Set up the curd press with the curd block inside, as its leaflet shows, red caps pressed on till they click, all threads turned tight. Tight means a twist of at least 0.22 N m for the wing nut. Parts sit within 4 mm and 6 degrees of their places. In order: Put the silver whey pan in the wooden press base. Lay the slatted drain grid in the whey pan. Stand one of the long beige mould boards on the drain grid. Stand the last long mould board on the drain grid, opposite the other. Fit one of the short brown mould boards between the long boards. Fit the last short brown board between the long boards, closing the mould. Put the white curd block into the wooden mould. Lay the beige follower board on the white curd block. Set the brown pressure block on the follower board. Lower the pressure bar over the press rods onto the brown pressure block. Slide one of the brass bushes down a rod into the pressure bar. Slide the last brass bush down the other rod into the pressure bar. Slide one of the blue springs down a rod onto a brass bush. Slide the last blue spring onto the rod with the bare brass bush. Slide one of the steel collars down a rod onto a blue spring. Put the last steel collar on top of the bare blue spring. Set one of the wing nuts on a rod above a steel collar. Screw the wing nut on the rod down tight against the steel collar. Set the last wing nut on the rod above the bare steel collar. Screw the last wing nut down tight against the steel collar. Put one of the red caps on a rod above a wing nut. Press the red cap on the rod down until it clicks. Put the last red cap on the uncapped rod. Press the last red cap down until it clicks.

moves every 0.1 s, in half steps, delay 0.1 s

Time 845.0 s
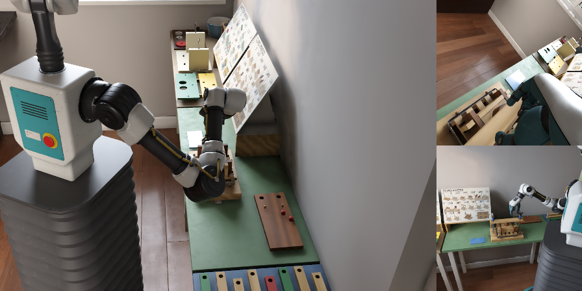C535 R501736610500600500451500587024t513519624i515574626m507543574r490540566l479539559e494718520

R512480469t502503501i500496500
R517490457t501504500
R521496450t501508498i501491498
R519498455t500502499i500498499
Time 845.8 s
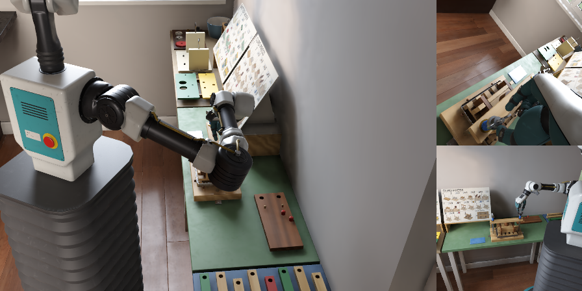C535 R506733597500600500450500587014t515526624i515567625m507543574r490540566l479539559e510686499

hold
hold
hold
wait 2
R500496500
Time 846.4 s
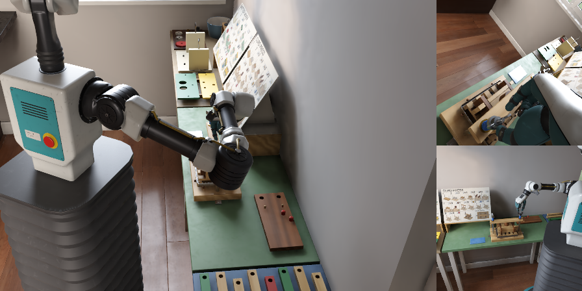C535 R506733597500600500450500587014t515526625i515567625m507543574r490540566l479539559e510685499

hold
hold
hold
R496498504500506498500t500495500i500506500
R496498506500512498500t500488500i500512500
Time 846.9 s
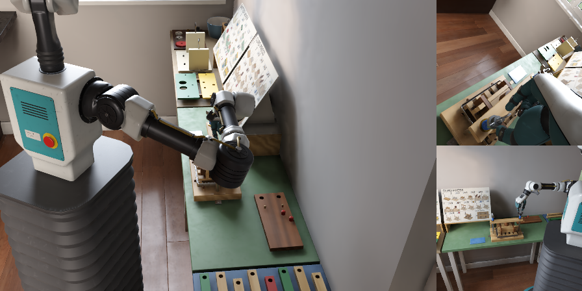C535 R506733597500600500450500587014t515526625i515567625m507543574r490540566l479539559e511683498

R496498506500516500500
R498498506500516500500
R498498506500516500500
R498496506500518500500
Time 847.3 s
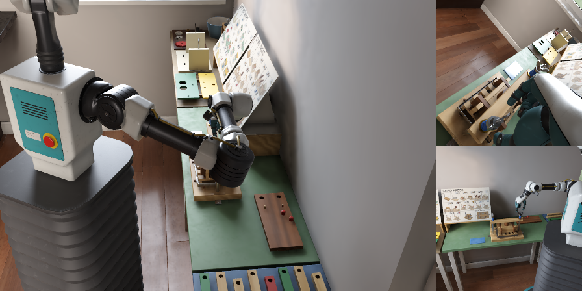C535 R506733598500600500459500591031t515515625i515579625m507543574r490540566l479539559e511682497

R498498506500518500500
R496498506500516500500
R496498506500516500500
R498498506500516500500
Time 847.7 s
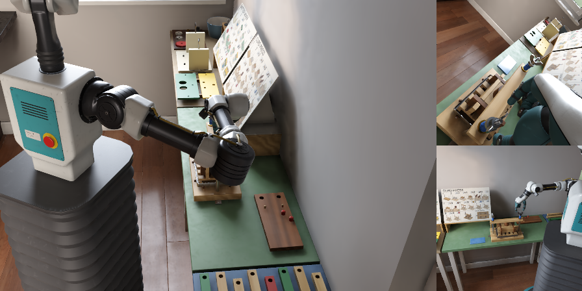C535 R506733598500600500471500596032t515514625i515579625m507543574r490540566l479539559e511680496

R498496506500518500500
R498498506502518500500
R498498506500518498500
R498498506500516498500
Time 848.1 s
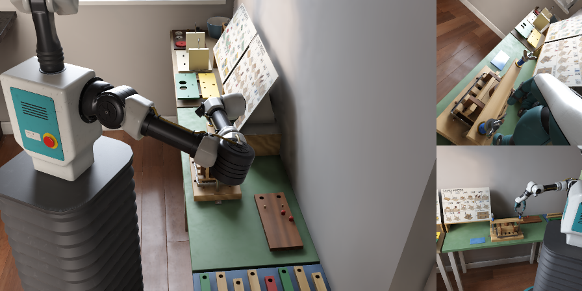C535 R507733599500600500482500598032t515514625i515579625m507543574r490540566l479539559e511678496

R497496508500516500500
R498496506500516500500
R496498506500518500500
R498500506500518500500
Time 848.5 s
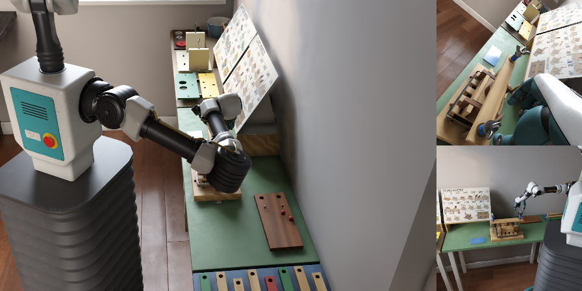C535 R507733600500600500493500600032t515514625i515579625m507543574r490540566l479539559e509686495

R498498506500518500500
R498496506500516500500
R496498506500516498500
R496498506500516498500
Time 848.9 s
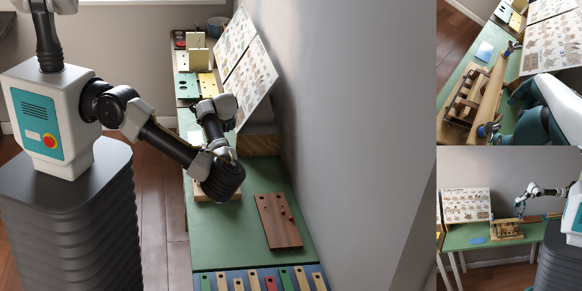C535 R507733600500600500505500600032t515514625i515579625m507543574r490540566l479539559e506694496

R497498508500518500500
R498498506500518500500
R498498506500516500500
R498498504498516500500
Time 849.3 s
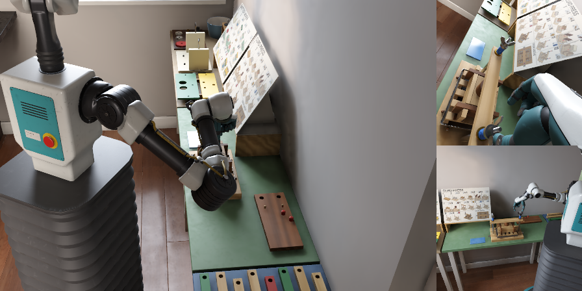C535 R507733601500600501519499598032t515514625i515579625m507543574r490540566l479539559e499708500

R498498506498516500500
R498498506500516498500
R498498506500518498500
R498496506500518498500
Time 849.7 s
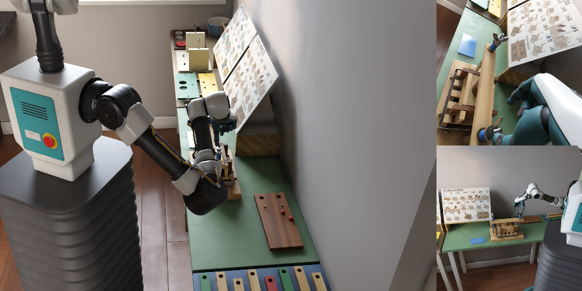C535 R507733602500600500528500596032t515514625i515579625m507543574r490540566l479539559e494715504

R498496506500518500500
R498498506500516500500
R498498506500516500500
R496498506500516500500
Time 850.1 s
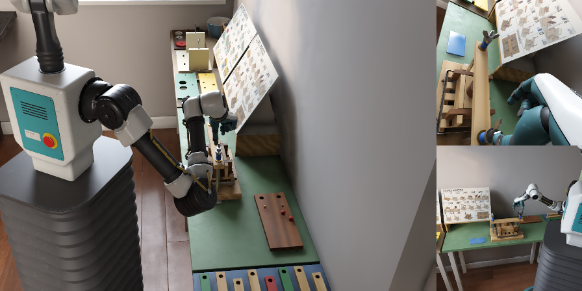C535 R507733603500600501540499592032t515514625i515579625m507543574r490540566l479539559e487723510

R496498504498518500500
R498498504498518498500
R498496504500518498500
R498498504500516500500
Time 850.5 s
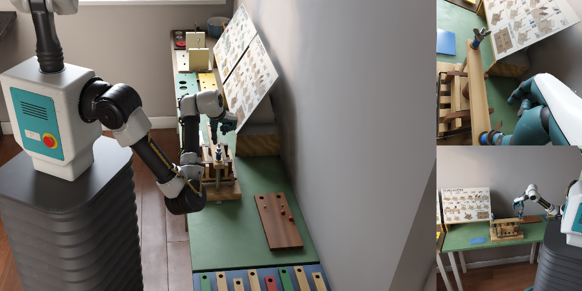C535 R507733603500600500551500586032t515514625i515579625m507543574r490540566l479539559e478731520

R498498504500516500500
R498498504500516500500
R496496506500518500500
R496496506498518498500
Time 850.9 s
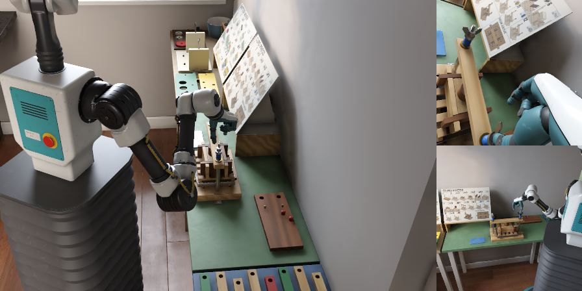C535 R507733604500600501560500580032t515514625i515579625m507543574r490540566l479539559e473733524

R496498504498516498500
R498500504500512500500
R498510502500508500500
R498520500
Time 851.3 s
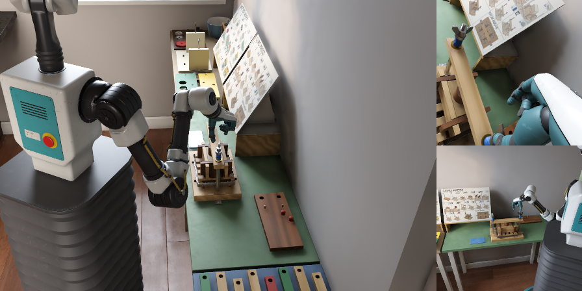C535 R507733605500600500568500573032t515514625i515579625m507543574r490540566l479539559e467736531

R498526500
R500524502
R503514510
R505506516
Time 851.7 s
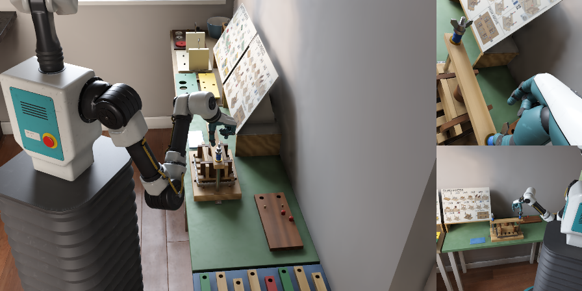C535 R507737605500600500569500572032t515514625i515579625m507543574r490540566l479539559e464737530

R509498519
R511496515
R509496509
hold
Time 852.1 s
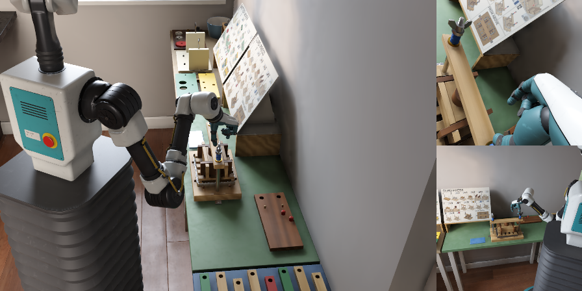C535 R509738608500600500569500572032t515514625i515579625m507543574r490540566l479539559e464737532

hold
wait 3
R496498500
hold
hold
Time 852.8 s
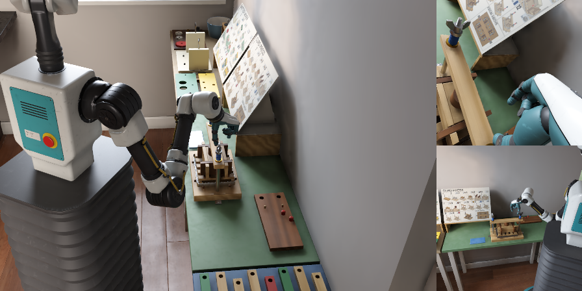C535 R510738608500600500569500572032t515514625i515579625m507543574r490540566l479539559e465737532

hold
R500496500
R504496502
R508496503
R508496503
R510496503
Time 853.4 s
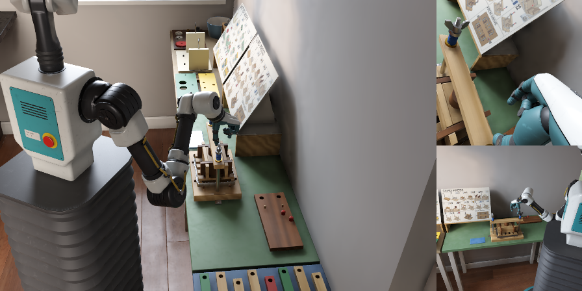C535 R511738608500600500569500572032t515514625i515579625m507543574r490540566l479539559e466736532

R510498501
R512498499t498503500
R512498499t496505499
R514498497t495506499
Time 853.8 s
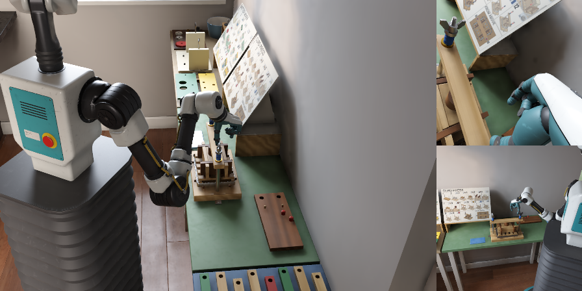C535 R513738608500600500569500572037t519510625i515579625m507543574r490540566l479539559e469735531

R512498497t494507499
R512496495t493509499
R512496493t492509499
R511498491t490510499
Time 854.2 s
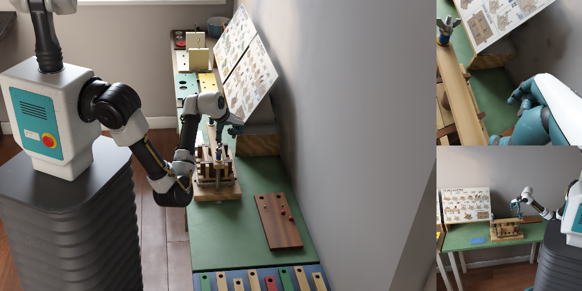C535 R515738608500600500570500572036t520510624i515579625m507543574r490540566l479539559e472734528

R513498489t489511499
R513496487t487511499
R513496487t486511499
R513498487t484510498
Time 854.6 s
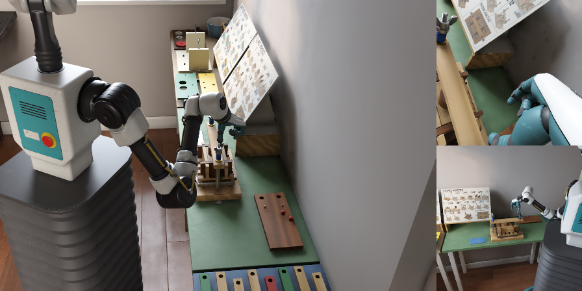C535 R516738607499600500570500571034t522513624i515579625m507543574r490540566l479539559e474733526

R511498485t482510498
R511498481t480510498
R511498481t478509498
R502498500500500500500t477507497
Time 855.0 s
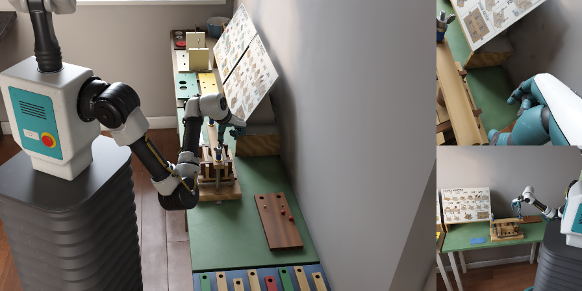C535 R516738605500600501570500571030t524516624i515579625m507543574r490540566l479539559e476731522

Rt475505497
Rt474505496
Rt477505496
hold
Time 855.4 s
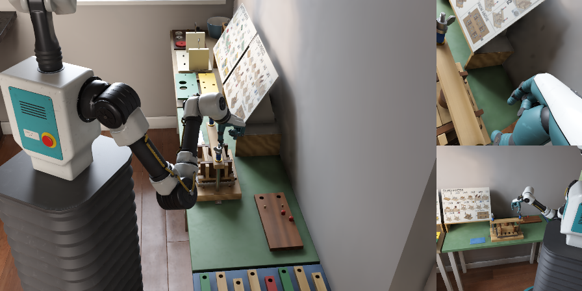C535 R515738606499600501571500570030t519517624i515579625m507543574r490540566l479539559e474733524

Rt477505496
R506498494t476504496
R500498500
R492496505
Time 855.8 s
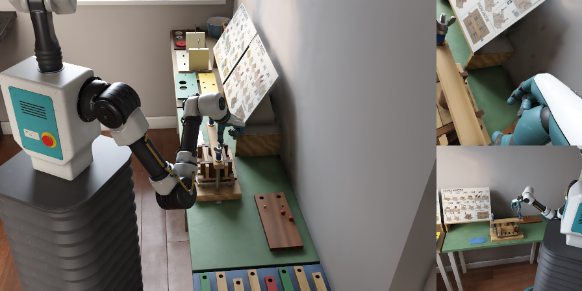C535 R515738607499600502572500570030t517516624i515579625m507543574r490540566l479539559e474733525

R484494505t478504497
R482486503t481503497
R488472501t485501497
R496460496
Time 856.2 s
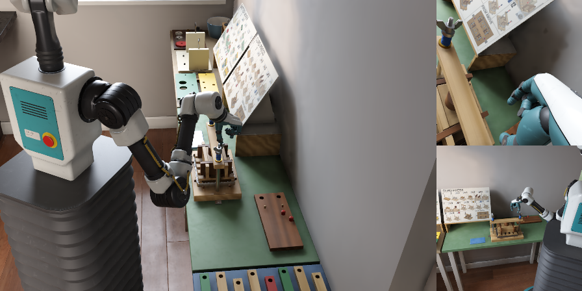C535 R512738608499600501571500570027t505520623i515579625m507543574r490540566l479539559e469735530

R500458496t490497498
R500464496t492496499
Rt512496503
R496490500t516497503
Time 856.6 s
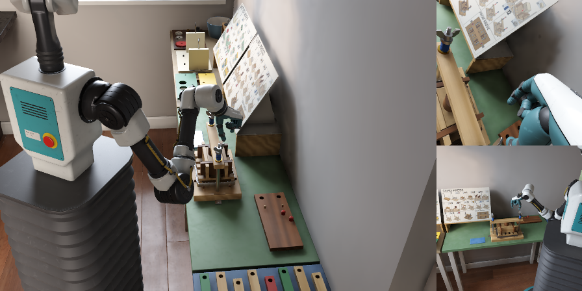C535 R512731607499600501571500571030t498517622i515579625m507543574r490540566l479539559e471734533

Rt517498502
hold
Rt504503500i500498500
R496498498500496500500t501509500i500491500
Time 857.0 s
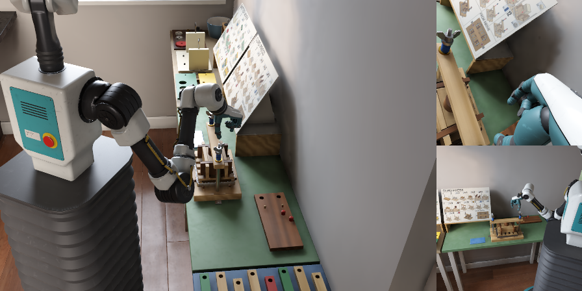C535 R512731608499600501570500571032t514515624i515579625m507543574r490540566l479539559e471734534

R494498494500490500500t501512499i501489499m500500499r500500499l500500499
R491498491500486500500t500504500i500495500m499500500r499500500l500500501
R491498491500484500500t500502500i500495500
R491500491500484500500t500501501m500500501r500500501l500500501
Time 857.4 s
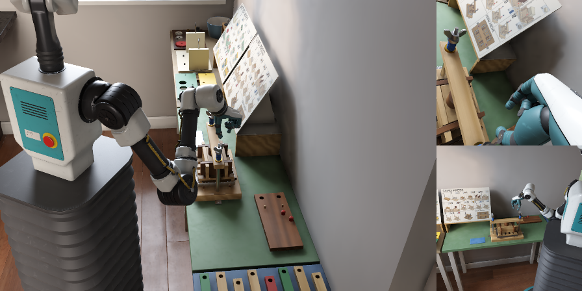C535 R511731606499600501565500576018t515524624i515570625m506543573r490540565l479539559e474733530

R491498491500484500500i500497500
R489500491500484500500t500504499i500495499
R489498491500484500500t501517495i502482495m500500498r500500498l501501498
R491500491500484500500t500503500i500498500m500501500r500500499l501500500
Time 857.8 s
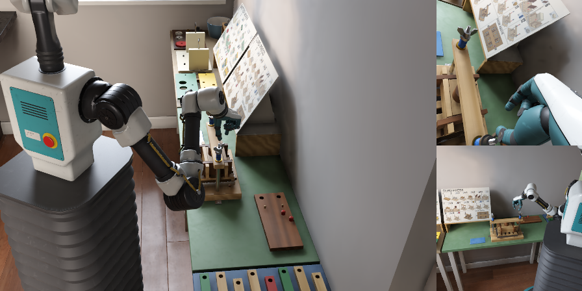C535 R510731604499600500556500583013t515527624i515566625m506543574r490540566l478539560e479730522

R491500493500484500500t500497501i500505501m500500501r500501500
R491500491500484500500i499511503r500500501l500500501
R491498491500486500500
R491498491500486500500
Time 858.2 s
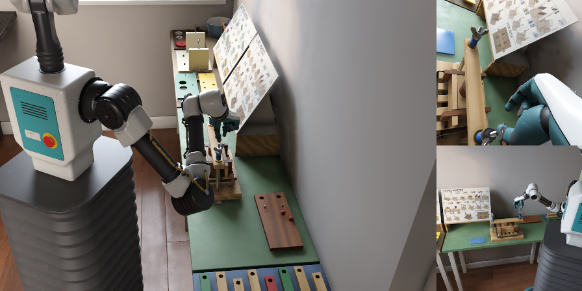C535 R509732601500600500546500589014t515527624i516567626m506543575r490540566l479539560e488722510

R489500493500484500500
R489500493500484500500
R491500493500484500500
R491498493500484500500
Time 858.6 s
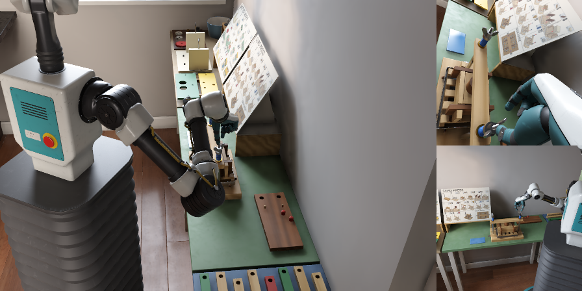C535 R507732599500600500536500593014t515526624i515567626m506543575r490540566l479539560e495712501

R491500493500484500500
R494500494500486500500
R492500497500488500500
R492498501500490500500e543394483
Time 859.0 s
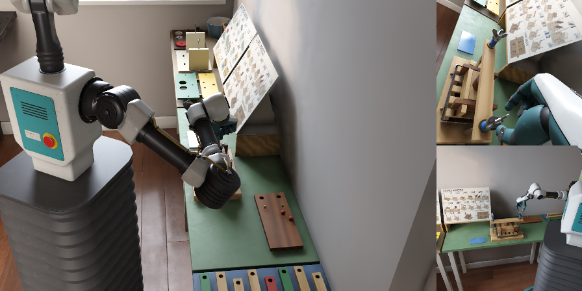C535 R507732597500600500527500596014t515526624i515567626m506543575r490540566l479539560e503699495

R492498503e528428492
hold
hold
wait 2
R500512504
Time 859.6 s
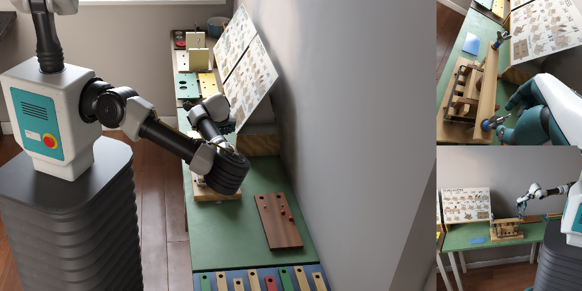C535 R506732597500600500524500597014t515526624i515567626m506543575r490540566l479539560e508685493

R500524506
R498530506
R496524504500504500500
R496514502500518498500
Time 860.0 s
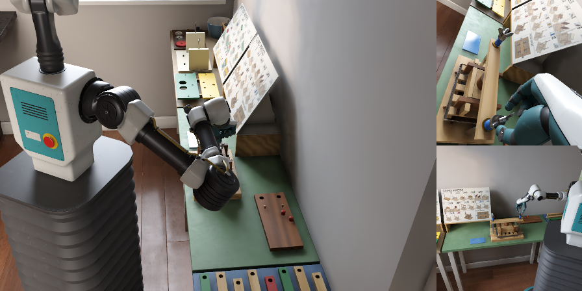C535 R506736597499600500524500597014t515526624i515567626m506543575r490540566l479539560e501701494

R496506502500534500500
R496500504500542500500
R498498504500546498500
R498496504498546498500
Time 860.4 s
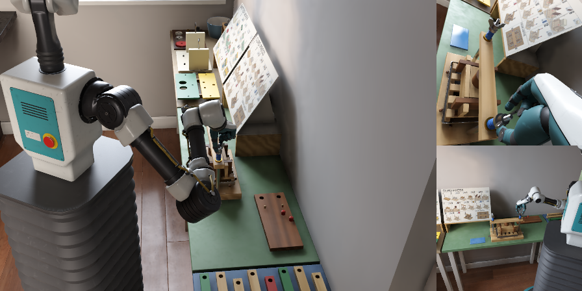C535 R506739597499600501545500589015t514525624i515567626m506543575r490540566l479539560e483724504

R498498502498546500500
R496498502500546500500t504502501
R496498502500546498500
R496498502498548498500t508503500i499500499
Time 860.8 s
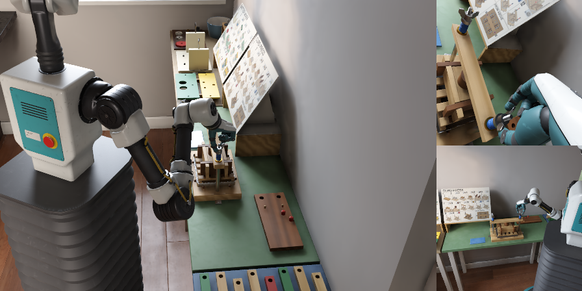C535 R506738597499600501570500571016t508525624i516568626m506543575r490540566l479539560e466736520

R498498502498546500500t511503500i498499499
R498498502500494500500t513503500
Rt515502500
Rt516503500i499498500
